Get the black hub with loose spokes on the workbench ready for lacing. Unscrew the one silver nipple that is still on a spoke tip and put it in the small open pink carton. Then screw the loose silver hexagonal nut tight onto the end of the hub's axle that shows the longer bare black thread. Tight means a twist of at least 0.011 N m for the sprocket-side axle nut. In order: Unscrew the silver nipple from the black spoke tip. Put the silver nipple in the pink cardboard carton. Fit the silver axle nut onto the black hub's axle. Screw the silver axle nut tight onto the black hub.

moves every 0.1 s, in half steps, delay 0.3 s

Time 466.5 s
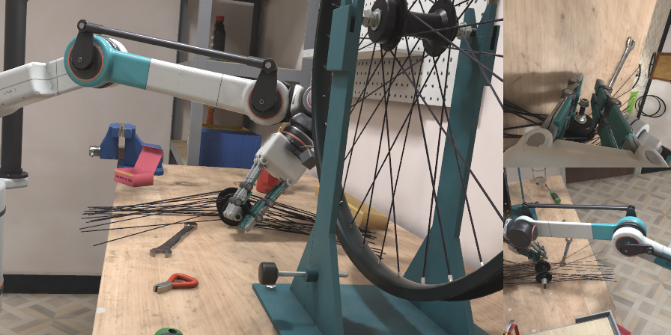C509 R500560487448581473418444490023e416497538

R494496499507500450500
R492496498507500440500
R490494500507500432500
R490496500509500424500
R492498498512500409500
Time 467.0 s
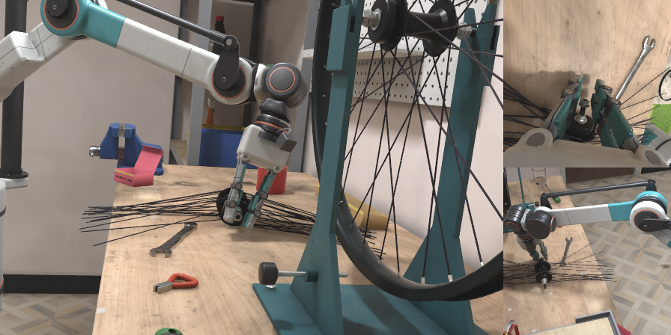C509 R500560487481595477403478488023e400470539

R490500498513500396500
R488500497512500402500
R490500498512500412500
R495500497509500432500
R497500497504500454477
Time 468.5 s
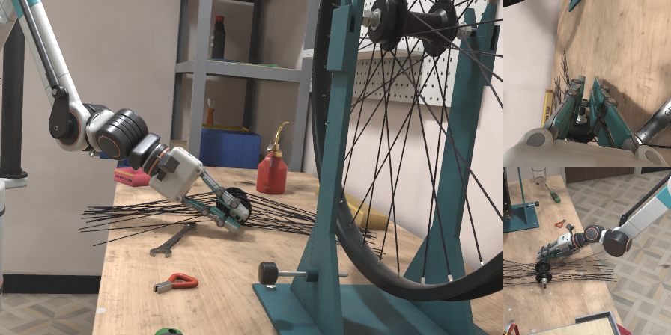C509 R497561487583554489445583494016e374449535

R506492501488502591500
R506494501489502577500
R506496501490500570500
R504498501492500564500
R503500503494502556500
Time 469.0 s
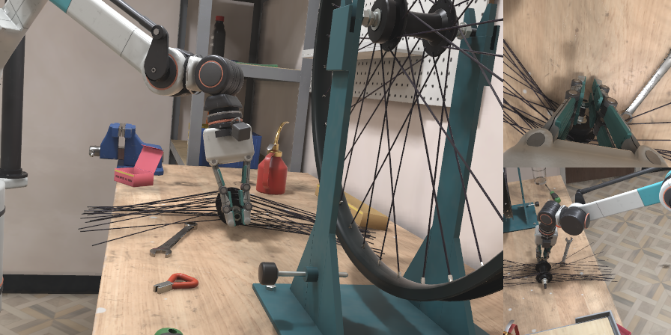C509 R499560487515597481402512488014e386455540

R502500502495502550500
R502500502497500540500
R500500502498500526510
R498500502499500512509
hold
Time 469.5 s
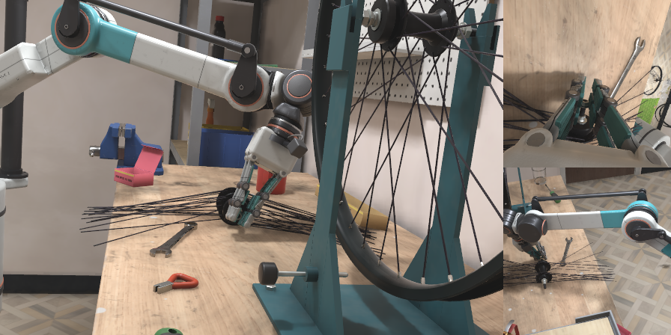C509 R500560487459587474411455490014e411485539

hold
hold
hold
hold
hold
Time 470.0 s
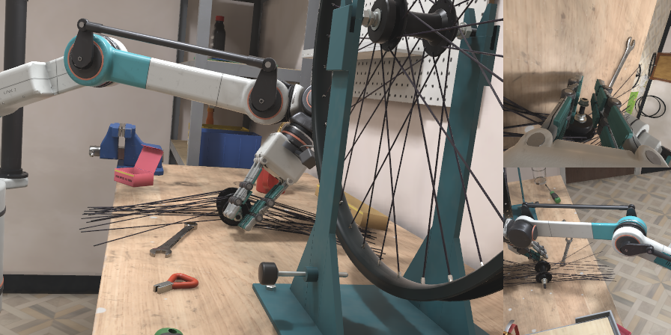C509 R500560487448581473418444490023e416497538

hold
R496496499502500482500
R494496499504500464500
R490492500505500458500
R494492501504500456500
R494496499506500446500
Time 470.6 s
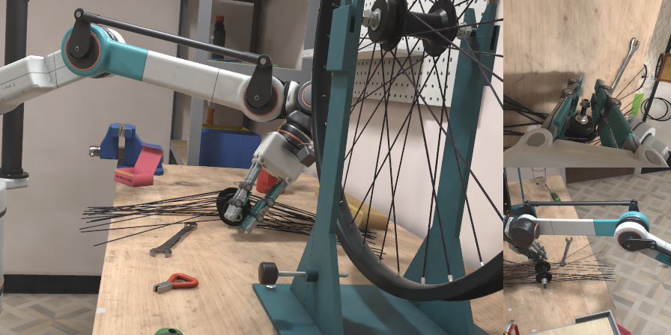C509 R501560487456586474413452489023e414492538

R490496498508500436500
R490494498510500430500
R492496498510500418500
R490500498512500400500
R488498499513500398500
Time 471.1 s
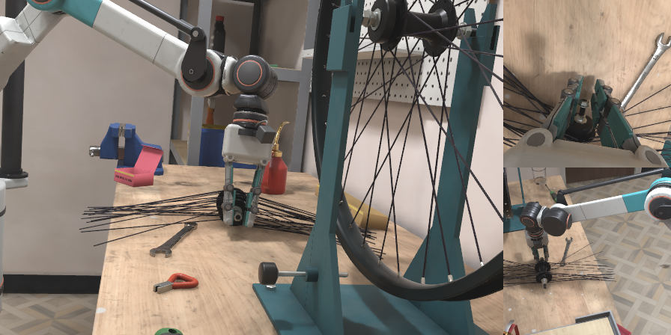C509 R499560487504598479401501488023e393461540

R488498497511500406500
R493502496510500420500
R495502497507500442500
R496500499504500464477
R496498501502500484500
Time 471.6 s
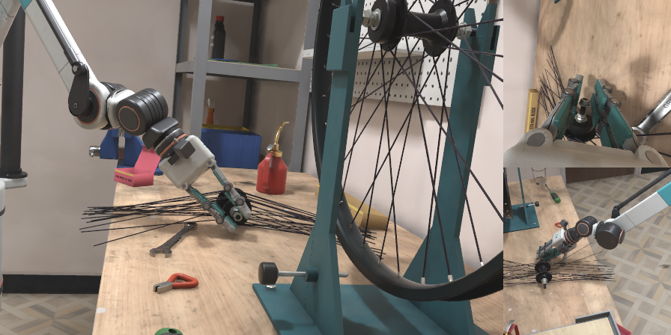C509 R497561487578561488438578493023e372447538

R498498500501498496500
hold
hold
hold
R498496500499500506500
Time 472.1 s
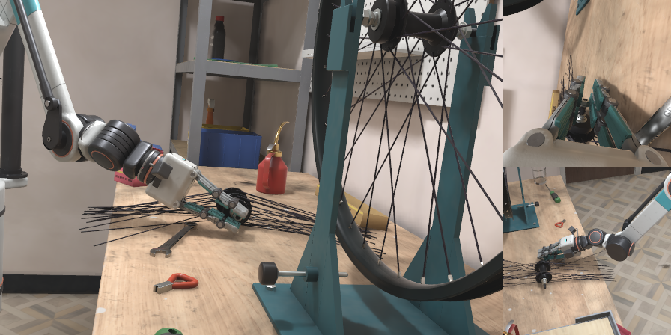C509 R497561487590541490458591495016e377452532

R500496500497500524500
R502494500496500546500
R503492503493500568500
R503492503489502586500
R505494503486502597500
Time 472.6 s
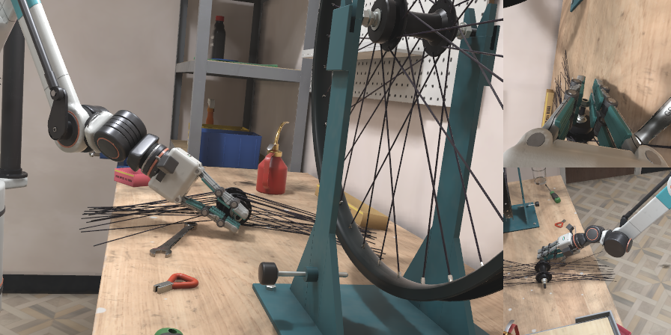C509 R497561487584553490446584493016e375450534

R506494501486502597500
R506494501489502586500
R506496501491502574500
R504498501491502566500
R503500503493500560500
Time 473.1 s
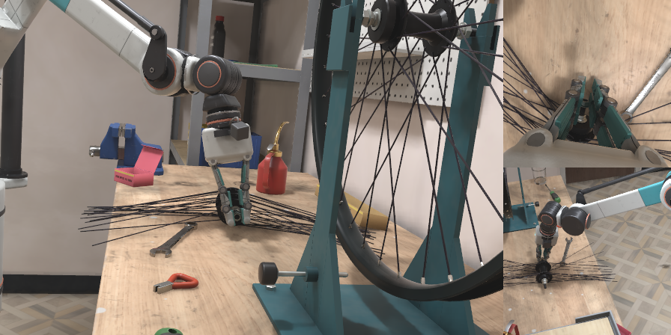C509 R498560487523596482403521488014e382452541

R503500503494500554500
R502500502496500546500
R502502502496502534510
R500502502498502520509
R498500502500500508500
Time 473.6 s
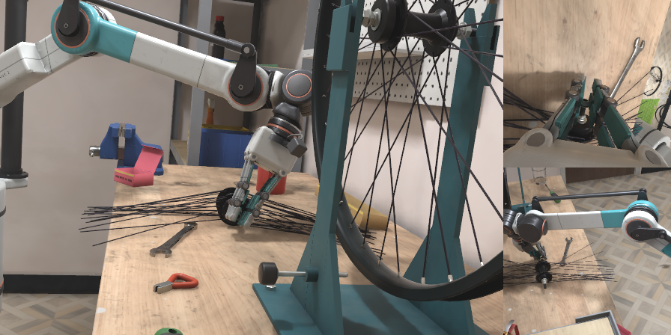C509 R500560487463589474409460489014e408481539

hold
hold
R498500498503500488500
R497498497505500470500
R492494498505500460500
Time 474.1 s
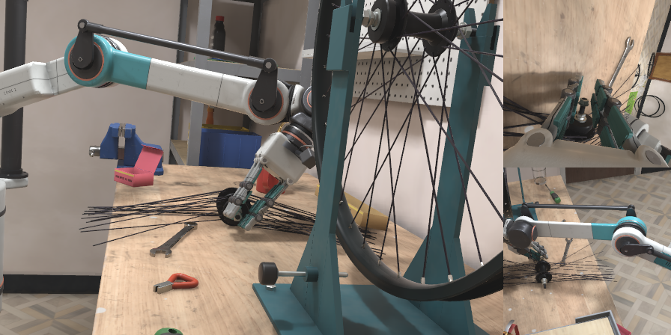C509 R500560487448581473418444490023e416497538

R491492502506500456500
R494494501505500450500
R492496498507500440500
R492496498509500434500
R492496498509500424500
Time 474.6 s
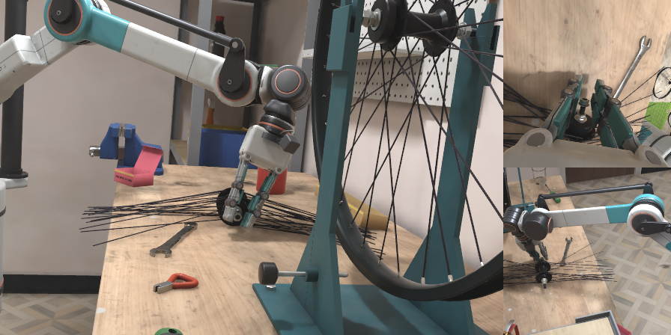C509 R500560487476594476405472489023e405476539

R492498500513498407500
R488498499513498396500
R488498497512500402500
R492500498512500412500
R495502497509500432500
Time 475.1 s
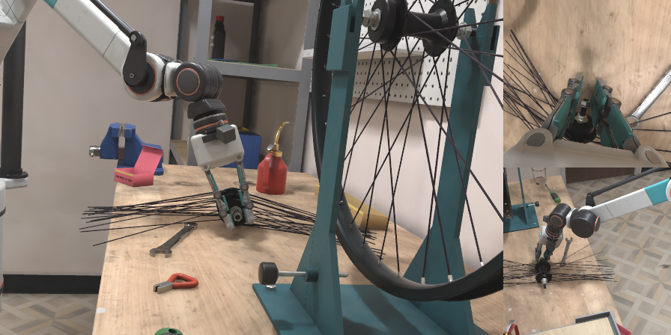C509 R499561487538591484407536489023e378449541

R495502497504500454477
R496500499501500476500
hold
hold
R498496500502500502500
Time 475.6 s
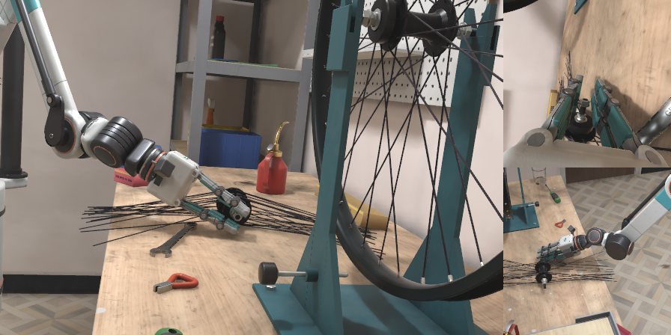C509 R497561487590542490457590494020e376451533

R498496500500500518500
R500494500496500538500
R502494502493500560500
R503492503491500578500
R506492501489500594500
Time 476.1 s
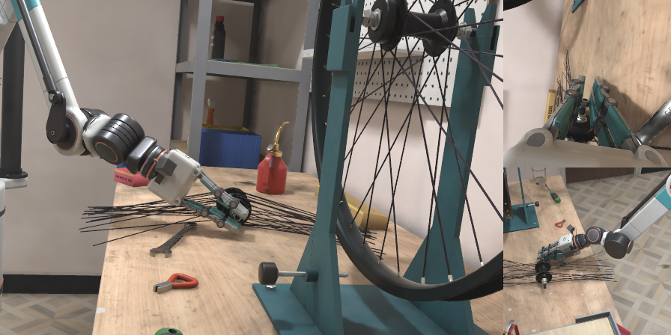C509 R497561487586550490449586494016e375450533

R506492501488502600500
R506492501488502591500
R506494501489502577500
R504496501490502570500
R504498501492502564500
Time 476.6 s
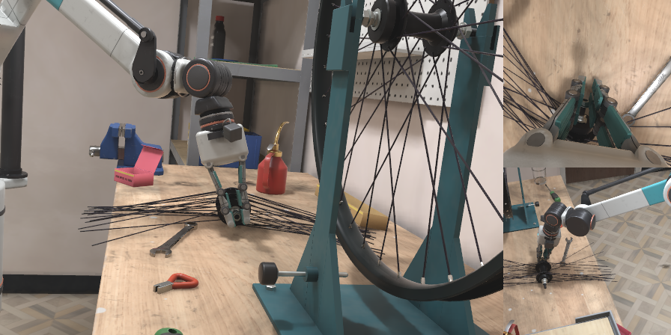C509 R498560487522596482403520488014e380451541

R504498501494502556500
R504500501495500550500
R502500500495500540500
R500500502498500526510
R498500502499502512509
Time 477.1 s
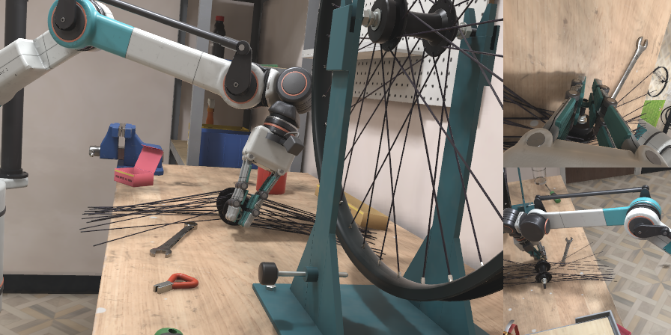C509 R500560487463589474409459489014e407479539

hold
R496498499500500500500
hold
hold
R498498500502500480500
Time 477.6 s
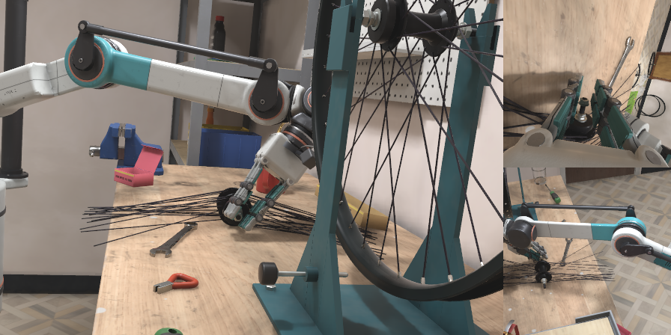C509 R501560487448581473418444491023e416497538

R496496499504500462500
R492492498506498456500
R494494499507498452500
R494496499508500444500
R492494498508500436500
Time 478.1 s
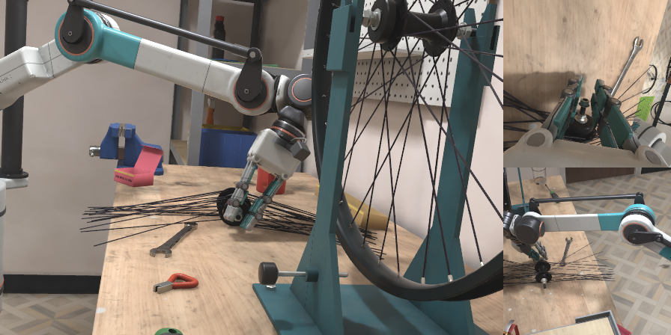C509 R500560487460588474411456490023e410485539

R492494498510500430500
R490498498511500414500
R490500498513500398500
R488498499512500400500
R490498498512500410500
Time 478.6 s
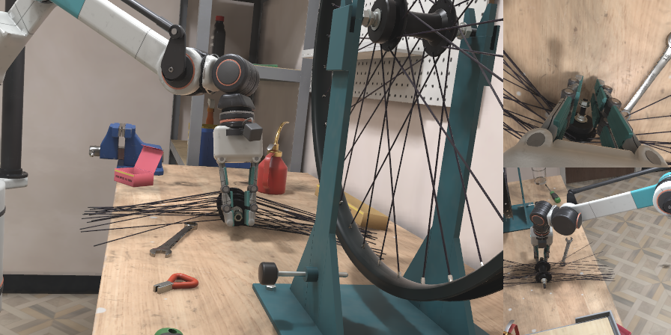C509 R499560487520596482402518488023e387456540

R495502497509500422500
R495502497507500442500
R494500499506500464477
R496498499502500484500
hold
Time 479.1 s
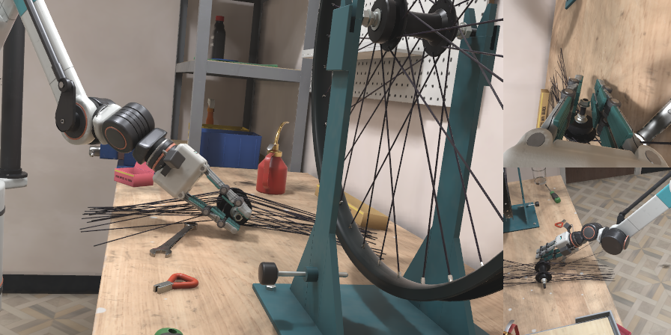C509 R498561487583555489444583493023e374449536

hold
R498496502500500508500
R500496500499500524500
R502494502494498546500
R502492502491500568500
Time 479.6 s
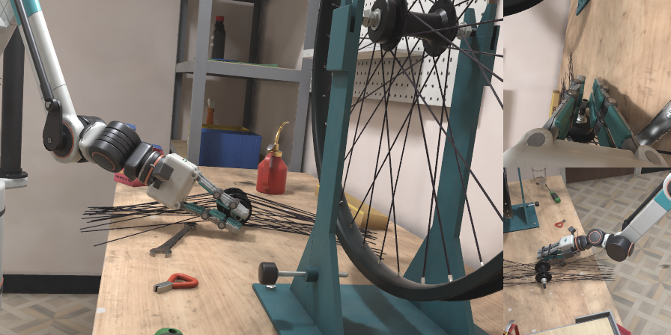C509 R497561486590542490458590495016e377452532

R504492501489500586500
R506492501488500598500
R506492501488502598500
R506494501489502586500
R506494501490502574500
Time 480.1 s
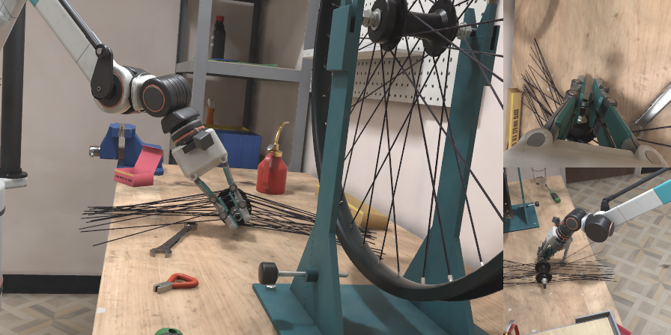C509 R498561487558580487419557489014e374447540

R503496503491502568500
R503498503493502560500
R504500501492500554500
R502500500494500546500
R500500502496502536510
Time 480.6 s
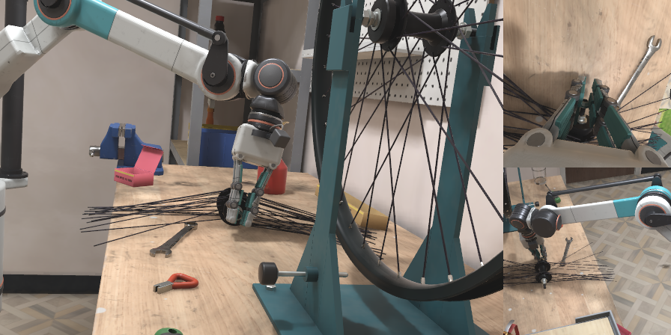C509 R500560487478595477404475488014e399468539

R498500502497500522509
hold
hold
hold
R498498498503500488500
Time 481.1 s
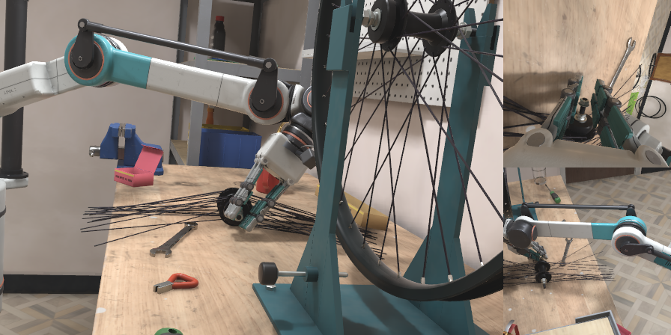C509 R501560487448581472418444490023e416496538

R496496499505500470500
R492494500505500460500
R492494500506500456500
R494496499507500450500
R494496499507500440500
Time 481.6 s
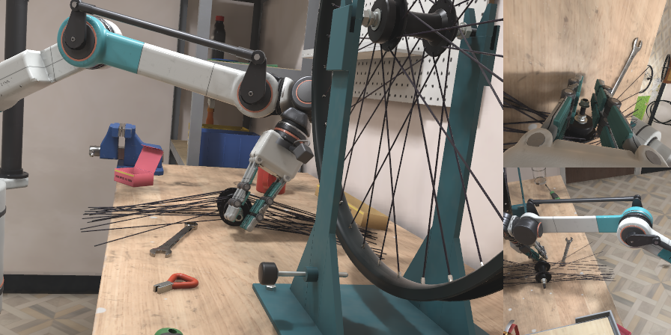C509 R501560487457586474412453489023e412487539

R492494498509500434500
R490494500511500425500
R490498498513500407500
R488500497513500398500
R490498498511500404500
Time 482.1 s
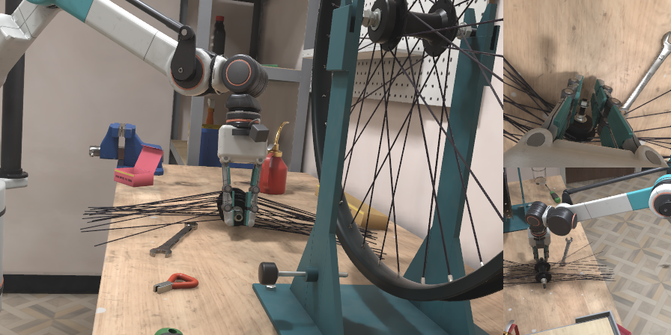C509 R499560487512597481401510488023e390458540

R494500499511500414500
R495502497509500432500
R495502497507500452477
R496500499504500474500
hold
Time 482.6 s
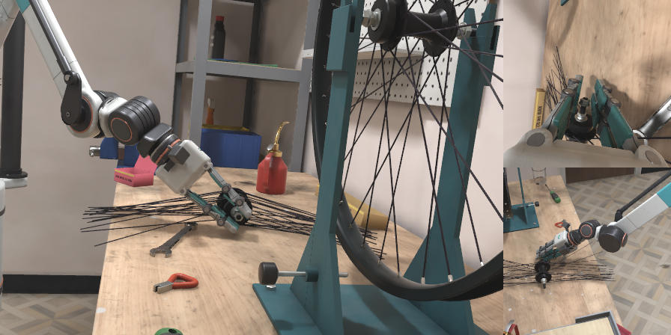C509 R497561487583555489444583493023e373448537

hold
R498498500500500502500
R498496500498500516500
R500494500496500536500
R502494502493500558500
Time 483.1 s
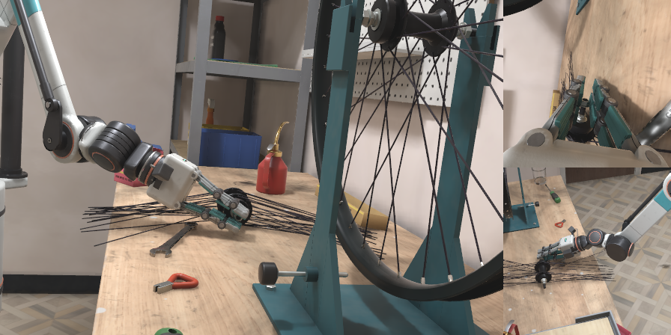C509 R497561487591541490458591495016e377452532

R503494503491500576500
R503492503488500591500
R506492501486500599500
R508494502487502593500
R506496501490502582500
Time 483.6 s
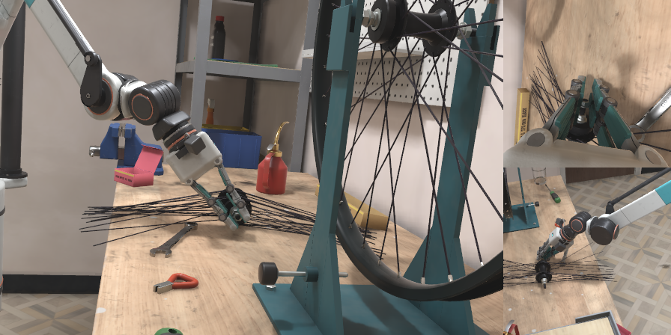C509 R498561487566575488424565491014e373447539

R505496503490502574500
R503496503492502564500
R503498503494500556500
R502500500495500550500
R502502500495502540500
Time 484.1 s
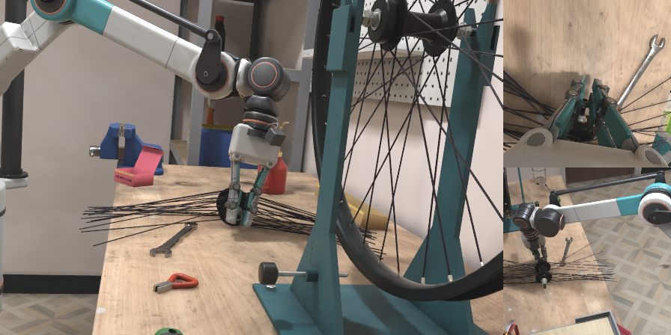C509 R500560487488597477402485488014e397466540

R500500502496500526510
R498500502499500512509
hold
hold
hold
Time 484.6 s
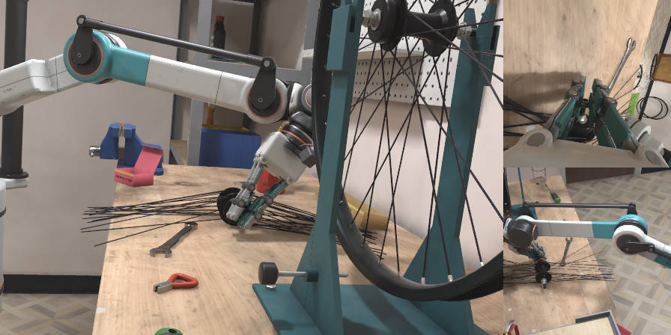C509 R501560487450582472417446490014e415495539

hold
hold
hold
R496496499502500482500
R494494499504500464500
R490490500506500456500
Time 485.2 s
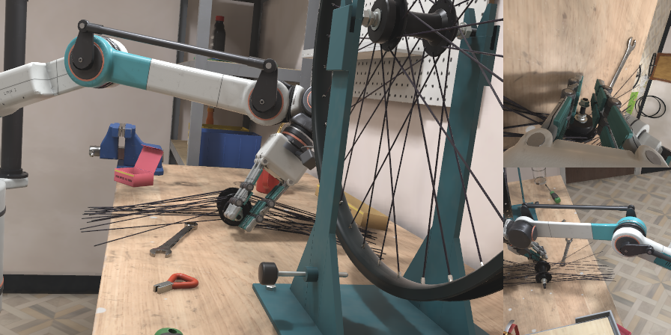C509 R501560488448581473418444490023e416497538

R494492501507500452500
R494496499506500444500
R493496496508500436500
R490494498510500430500
R490496498511500416500
